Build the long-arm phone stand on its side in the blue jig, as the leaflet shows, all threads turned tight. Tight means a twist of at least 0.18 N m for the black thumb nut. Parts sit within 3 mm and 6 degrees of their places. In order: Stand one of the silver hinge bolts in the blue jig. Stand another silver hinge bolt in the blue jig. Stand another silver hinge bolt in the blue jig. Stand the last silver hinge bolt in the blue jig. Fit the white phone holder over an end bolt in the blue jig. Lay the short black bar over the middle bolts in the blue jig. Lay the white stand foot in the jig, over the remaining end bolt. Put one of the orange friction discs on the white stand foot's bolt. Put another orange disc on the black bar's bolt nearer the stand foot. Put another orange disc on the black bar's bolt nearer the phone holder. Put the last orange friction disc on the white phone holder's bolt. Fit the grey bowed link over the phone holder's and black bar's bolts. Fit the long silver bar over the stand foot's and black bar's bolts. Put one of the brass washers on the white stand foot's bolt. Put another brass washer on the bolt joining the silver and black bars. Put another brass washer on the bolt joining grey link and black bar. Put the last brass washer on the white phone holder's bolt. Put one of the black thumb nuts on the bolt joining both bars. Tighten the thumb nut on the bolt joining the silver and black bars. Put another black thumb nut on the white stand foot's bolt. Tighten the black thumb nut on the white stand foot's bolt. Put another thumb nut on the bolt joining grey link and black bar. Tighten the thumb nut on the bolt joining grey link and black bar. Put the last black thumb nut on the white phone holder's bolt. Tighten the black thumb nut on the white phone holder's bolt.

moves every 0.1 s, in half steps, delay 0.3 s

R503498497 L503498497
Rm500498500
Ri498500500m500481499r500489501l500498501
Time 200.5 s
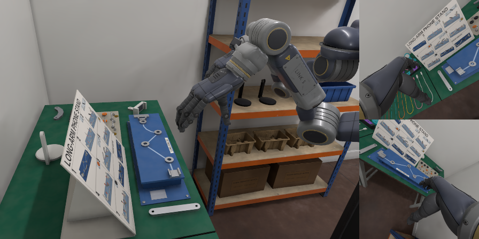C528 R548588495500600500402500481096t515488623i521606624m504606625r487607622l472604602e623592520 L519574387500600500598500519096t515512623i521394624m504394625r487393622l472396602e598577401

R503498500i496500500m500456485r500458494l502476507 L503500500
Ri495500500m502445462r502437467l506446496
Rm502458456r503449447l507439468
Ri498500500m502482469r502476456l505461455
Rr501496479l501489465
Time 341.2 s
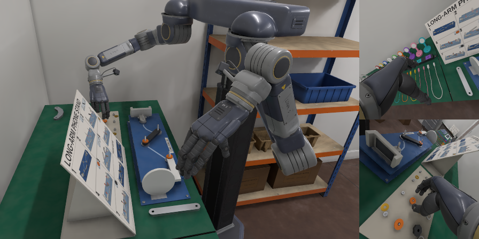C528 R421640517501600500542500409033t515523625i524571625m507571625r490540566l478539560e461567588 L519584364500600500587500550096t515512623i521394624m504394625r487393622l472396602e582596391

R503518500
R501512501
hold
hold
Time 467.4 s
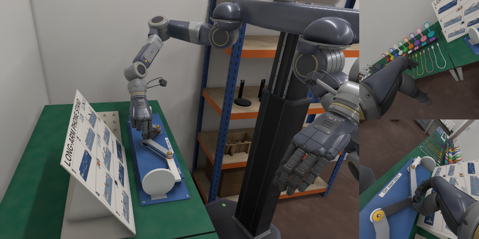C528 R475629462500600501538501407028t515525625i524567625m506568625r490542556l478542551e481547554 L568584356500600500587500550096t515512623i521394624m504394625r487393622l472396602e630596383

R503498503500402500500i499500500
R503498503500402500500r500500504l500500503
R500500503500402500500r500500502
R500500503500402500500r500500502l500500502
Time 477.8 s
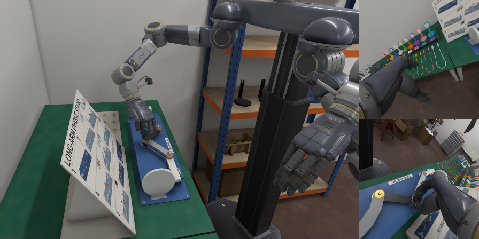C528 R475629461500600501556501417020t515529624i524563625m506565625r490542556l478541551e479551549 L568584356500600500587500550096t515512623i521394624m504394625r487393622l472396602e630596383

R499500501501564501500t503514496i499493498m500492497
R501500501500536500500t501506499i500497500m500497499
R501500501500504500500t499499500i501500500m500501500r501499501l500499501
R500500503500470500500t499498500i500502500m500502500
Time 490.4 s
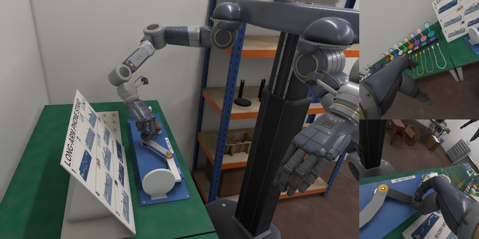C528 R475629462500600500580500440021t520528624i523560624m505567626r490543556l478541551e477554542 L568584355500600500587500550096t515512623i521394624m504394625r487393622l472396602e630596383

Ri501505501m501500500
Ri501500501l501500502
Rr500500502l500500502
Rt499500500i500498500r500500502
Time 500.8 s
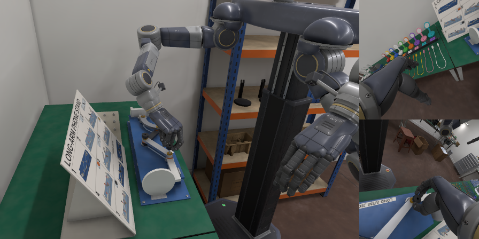C528 R499625438500600500590500457022t515527624i524564626m507564625r490542556l478542551e473552519 L568584355500600500587500550096t515512623i521394624m504394625r487393622l472396602e630596383

R502506504
R500508503
hold
R501500501500498500500
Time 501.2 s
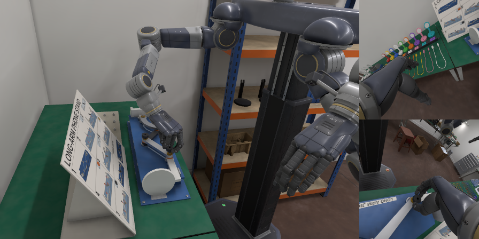C528 R500627438500600500590500457022t515527624i524564626m507564625r490542556l478542551e473553519 L568584355500600500587500550096t515512623i521394624m504394625r487393622l472396602e630596383

hold
hold
hold
R502500504t501513497i499493498m499494498
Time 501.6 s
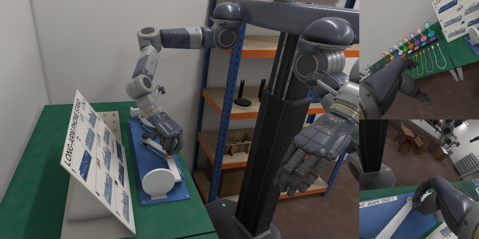C528 R499628438500600500591500457022t515527624i524564626m507564625r490542556l478542551e473554519 L568584355500600500587500550096t515512623i521394624m504394625r487393622l472396602e630596383

R502502504500506500500t501516495i499492497m499493497
R500502503500536500500t501517495i499491497m499492497r499501500
R500500503500566500500
R500500503499578501500m500492498
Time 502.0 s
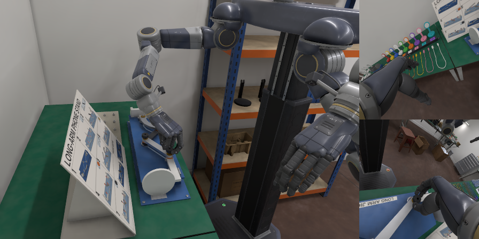C528 R500628438500600500590500456021t515528624i524563625m506563625r490542556l478542551e473554519 L568584355500600500587500550096t515512623i521394624m504394625r487393622l472396602e630596383

R500500503499574501500t501513497i499494498m500494498e500454530
R500498503500542500500t501504499i500498499m500498499
R500500503501500499500t500499500i500501500m500500499
R500500503500456500500t500498500i500502500m500502500
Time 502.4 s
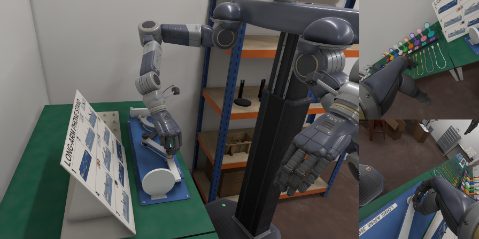C528 R499628438499600500555500416020t514528624i524563625m506563626r490543556l478541551e473546528 L568584356500600500587500550096t515512623i521394624m504394625r487393622l472396602e630596383

R500500503500422500500t500497500i500503500m500503500
R501500501500408500500t500496500i500504500m500504500
R501498501500406500500i499506500m500506500r500498504l500500503
R503498503500406500500i499504500r500499504l500499503
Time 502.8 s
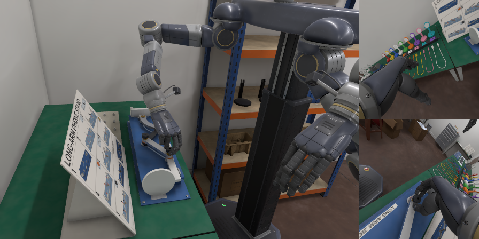C528 R499629438499600500575501434025t515526624i524566625m506566625r490543556l478541551e473552525 L568584355500600500587500550096t515512623i521394624m504394625r487393622l472396602e630596383

R503500503500406500500r500499505l501498506
R501500501500406500500r500500502
R500498503500406500500r500500502l500500503
R499498504500406500500r500500502l500500502
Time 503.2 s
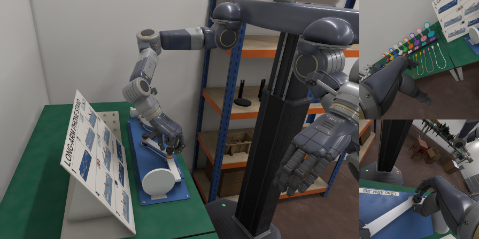C528 R499629438500600500600500491033t515523624i524571625m506571625r490542560l478541554e474555512 L568584355500600500587500550096t515512623i521394624m504394625r487393622l472396602e630596383

R500500503500406500500t500504500i500497500m501496500r500499504l501499502
R500500503500406500500i500496500m501495500l501499502
R500498503500412500500t500504500i500496500m500495500
R500498503500446500500t500504500i500496500m500495500
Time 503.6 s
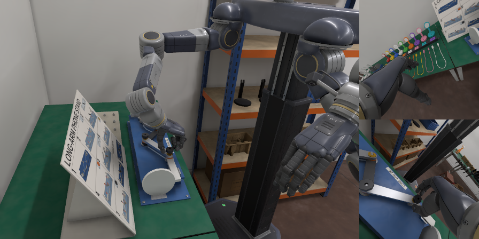C528 R499629438500600500575500567033t515523624i524570625m506571625r490541564l478539558e480553488 L568584355500600500587500550096t515512623i521394624m504394625r487393622l472396602e630596383

Ri500496500m500495500
Rt500499500i500496500m500499500
Ri500496500
Ri500495500
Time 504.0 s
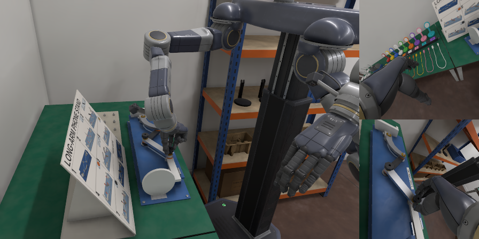C528 R499628438501600500540500591024t515527624i524565625m507565626r490541566l479539560e483551481 L568584355500600500587500550096t515512623i521394624m504394625r487393622l472396602e630596383

Rt501506499i500499500m500497499
Rt501511498i499498499m500494498r500500498l500501498
Rt501510498i499499499m500496499r500500497l501500497
Rt501509498i499497498m500495498l501500497
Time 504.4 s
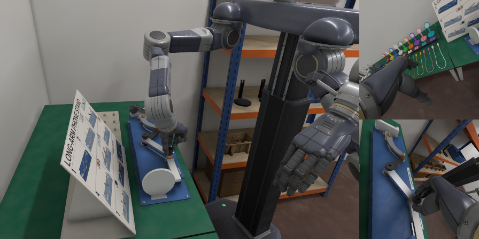C528 R499628438501600500541500591023t515525624i524562626m506565625r490541566l479539560e483551481 L568584355500600500587500550096t515512623i521394624m504394625r487393622l472396602e630596383

Rt501510498i499495499m500494498r500500497l501501497
R503498503499512501500t501511498r500500497l501501497
R503498503499548501500i500495499
R502500504500582500500m499494498r500501497l500500498
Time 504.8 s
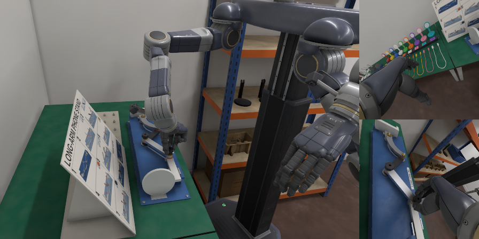C528 R499629438501600500541500591022t515527624i523563625m507564625r490541563l479539557e483551481 L568584355500600500587500550096t515512623i521394624m504394625r487393622l472396602e630596383

R500500503500594500500l500500498
R500500503500596500500t501511497m499493497r500501497l500500498
R500500503500596500500l500501498
R501500501500596500500t501512496i499495498r500501498
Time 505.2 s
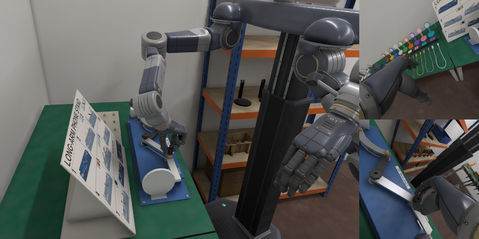C528 R499629438500600500576500565021t515527624i524562625m506564626r490541559l479540554e480552487 L568584355500600500587500550096t515512623i521394624m504394625r487393622l472396602e630596383

R501500501500596500500t501514496m500492497
R500500503499596499500i499494498r500501499l500501499
R500498503499596501500
R500498503499596501500t502515496m500491497
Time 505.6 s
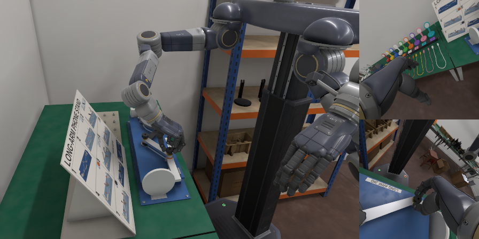C528 R499629438499600501599501488021t515528624i524562625m506564625r490542556l478541551e474555510 L568584355500600500587500550096t515512623i521394624m504394625r487393622l472396602e630596383

R501500501500594500500
R501498501500582500500t501511498i499496499m500494498
Rt500503499i500499499m500498499
R499500501497496500500t500499500i500501500m500501500
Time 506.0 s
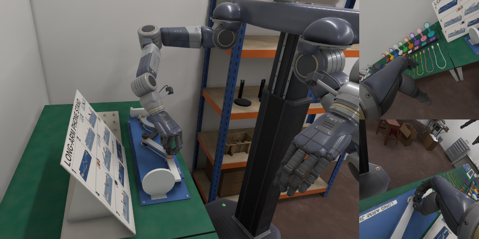C528 R500629438500600501566501424020t514528624i524562625m507564625r490543556l478542551e473550527 L568584355500600500587500550096t515512623i521394624m504394625r487393622l472396602e630596383

R499500501500452500500t500498500i500502500m500502500
R500500503501420501500t500497500i500504500m500503500
R501500501500408500500t500496500i500505500m500505500r500500501l500500501
R501498501499406499500i500506500m500505500r500497503l500499501
